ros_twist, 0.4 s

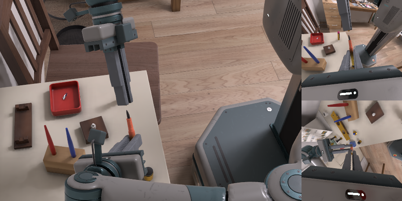R 594 197 1029, -4 63 -77, -66 -60 -46, 7. L 593 262 958, -44 -70 -56, -90 32 30, 13. Base. Camera 681 789 1787, -15 -60 -79, -97 24 0

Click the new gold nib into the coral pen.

right_twist: {linear: {x: 0.002, y: 0.006, z: -0.009}, angular: {x: 0.00, y: 0.00, z: 0.00}}
right_gripper: {position: 0.000}
left_twist: {linear: {x: 0.000, y: 0.000, z: 0.000}, angular: {x: 0.00, y: 0.00, z: 0.00}}
left_gripper: {position: 0.000}
cmd_vel: {linear: {x: 0.000, y: 0.000}, angular: {z: 0.000}}
